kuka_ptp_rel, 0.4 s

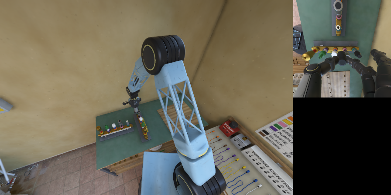R joints -29 39 6 110 -8 29 19, 589 353 310, 4 2 -100, 93 37 5, 16, tips 0 -21 175, 30 94 176, 0 18 178, -30 94 176. Torso joints 732. Base. Head 3 47. Camera 19 208 1103, 68 4 -73, 5 -100 0

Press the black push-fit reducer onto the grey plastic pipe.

PTP_REL {A1 -8.46, A2 3.25, A3 -1.11, A4 -1.51, A5 -0.10, A6 -1.74, A7 7.64}
GRIP(0.9)
